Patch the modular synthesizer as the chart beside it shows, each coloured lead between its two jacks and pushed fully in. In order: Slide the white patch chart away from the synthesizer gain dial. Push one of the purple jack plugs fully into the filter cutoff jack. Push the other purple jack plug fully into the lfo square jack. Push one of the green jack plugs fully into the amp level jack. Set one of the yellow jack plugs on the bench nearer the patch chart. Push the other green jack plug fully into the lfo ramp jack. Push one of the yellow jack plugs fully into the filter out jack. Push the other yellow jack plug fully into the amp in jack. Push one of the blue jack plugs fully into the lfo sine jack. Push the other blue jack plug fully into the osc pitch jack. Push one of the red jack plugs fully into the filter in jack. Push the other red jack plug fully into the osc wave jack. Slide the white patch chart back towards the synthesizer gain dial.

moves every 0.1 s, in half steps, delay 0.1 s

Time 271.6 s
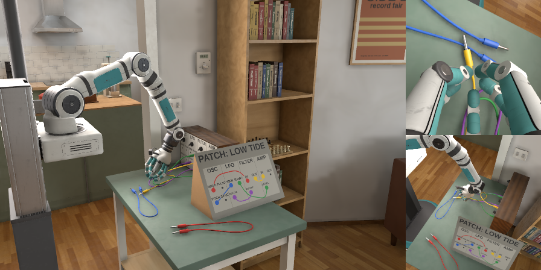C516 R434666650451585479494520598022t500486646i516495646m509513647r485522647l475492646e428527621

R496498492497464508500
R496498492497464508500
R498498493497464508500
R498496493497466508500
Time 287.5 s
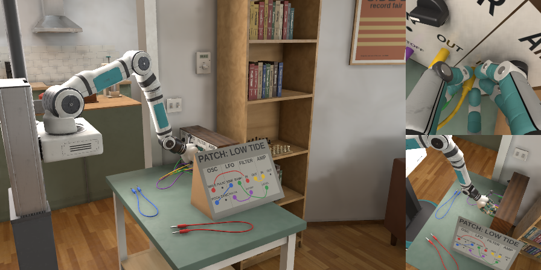C516 R500655674572556542533526409020t500486646i515495646m509513647r487520646l478490646e429525620

Rr498502501l499500501
Rr499500501l500501500
Rl499502500
hold
Rr500499500
R498494496500502500500
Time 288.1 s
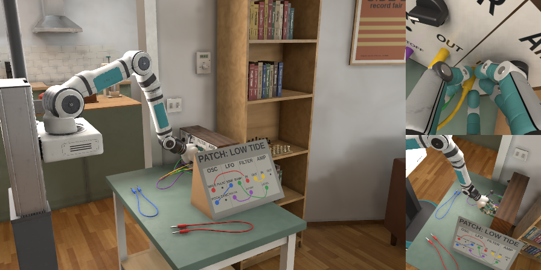C516 R500655674572556542533526409022t500486647i515495646m509513647r484522647l476492647e429525620

R487482488502510501500
R477470478504518505500
R470462470507526508500
R465458467510532507500
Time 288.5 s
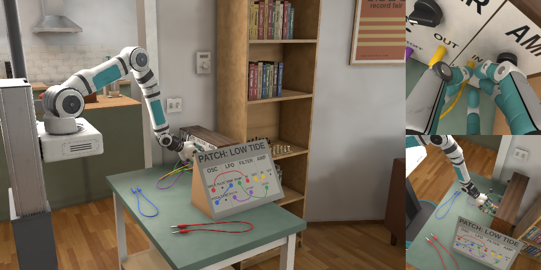C516 R496650670574557534520530407022t500486647i515495646m509513647r484522647l475492647e425519620

R465462467510534507500
R468468469510536507500
R470474470510536507500
R468478472512536507500
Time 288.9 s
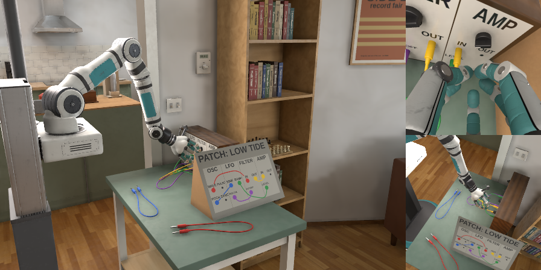C516 R489643664578559521498536407022t500486647i515495646m509513647r484522647l475492647e419512620

R470482473512536507500
R472486477511534505500
R474490478511534505500
R475492479511536505500
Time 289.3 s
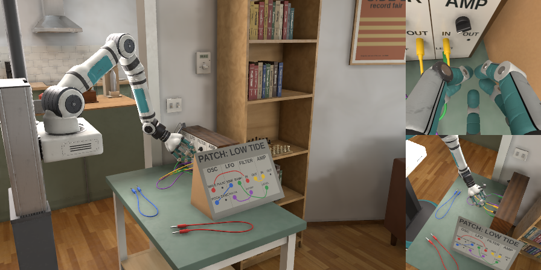C516 R482640658578562504469545416022t500486647i515495646m509513647r484522647l475492647e412507621

R477492481511536505500
R476494482511534505500
R476498482511534505500
R477498481511534505500
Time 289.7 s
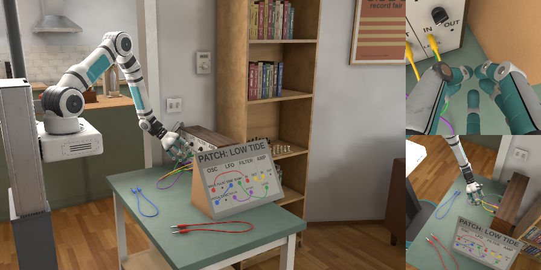C516 R478639654575565491449549429022t500486647i515495646m509513647r484522647l475492647e409506622

R479498482511534505500
R480500483512534507500
R480502483512536507500
R480502483510536507500
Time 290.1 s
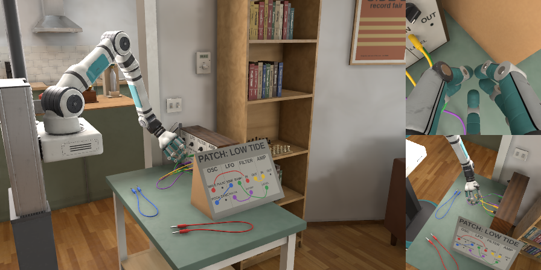C516 R473640650568570479431552449022t500486647i515495646m509513647r484522647l475492647e407505623

R479502485510534507500
R478502486510534507500
R479504485510534507500
R481504486510534507500
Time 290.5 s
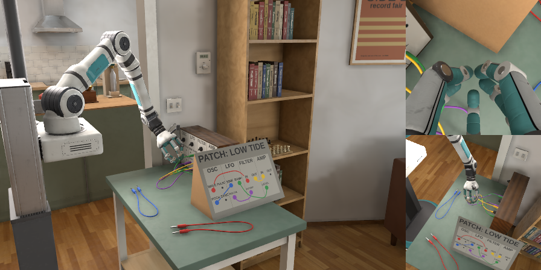C516 R468641647557575468418551473022t500486647i515495646m509513647r484522647l475492647e407505623

R482504487510534507500
R482506487510534507500
R482506487511536508500
R482506487511536508500
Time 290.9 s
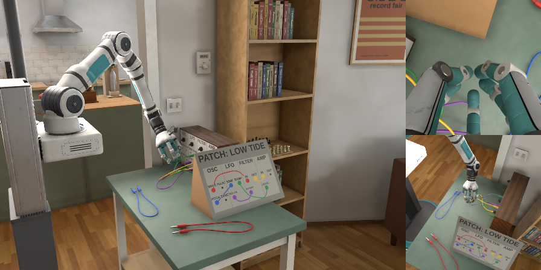C516 R464643645544581460412547499022t500486647i515495646m509513647r484522647l475492647e409506622

R481506489509534509500
R481506489509534509500
R484506488509534509500
R484506488509534509500
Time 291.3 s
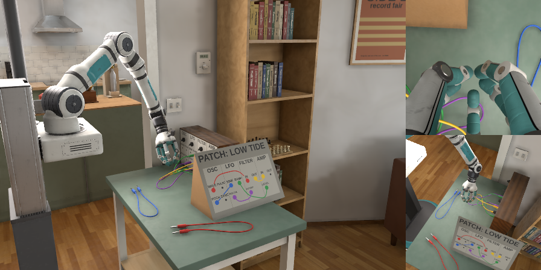C516 R459645642525587457413540529022t500486647i515495646m509513647r484522647l475492647e412506621

R483508490509534509500
R483508490509536509500
R483506490509536509500
R484506491509534509500
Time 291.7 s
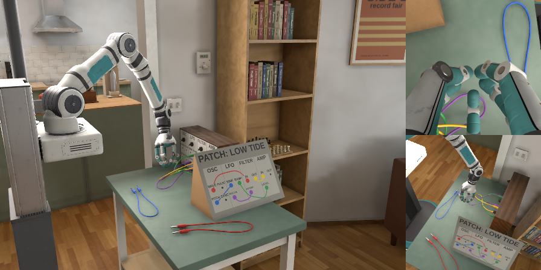C516 R455647641510590457421533551022t500486647i515495646m509513647r484522647l475492647e414507620

R485506489507534510500
R484508491507534510500
R486508492507534510500
R486506492507536510500
